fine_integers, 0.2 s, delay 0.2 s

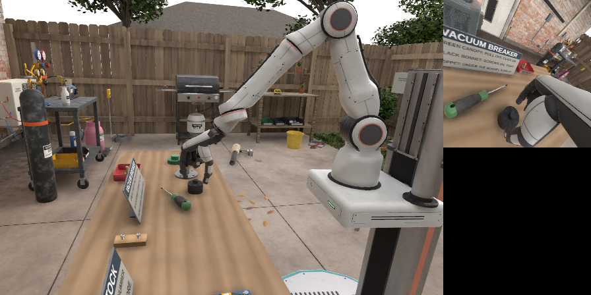R 612 -123 59, 0 1 -100, 84 -54 -1, 44, tips 21 22 177, 22 112 178, 9 62 105, -14 57 94, -30 55 85. Camera 614 845 460, -10 -95 -28, -100 9 4
61178,-12252,5918,-27524,-14987,-1,4399,2130,2161,17667,2151,11185,17785,863,6195,10536,-1375,5668,9371,-3014,5524,8470

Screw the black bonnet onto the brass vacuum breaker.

61334,-12209,3497,-27531,-14995,-23,4410,2167,2164,17662,2153,11189,17783,863,6186,10583,-1386,5644,9326,-2977,5524,8470
